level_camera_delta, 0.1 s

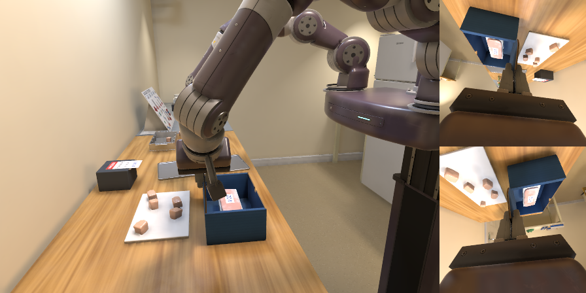R -69 239 823, 5 76 -64, 100 0 9, 7. L -41 237 538, -6 77 64, -100 0 -9, 8. Base. Camera 423, -1 29 96, 100 4 0

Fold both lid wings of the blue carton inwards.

R500500500500500500498 L500500500500500500494 B500500500
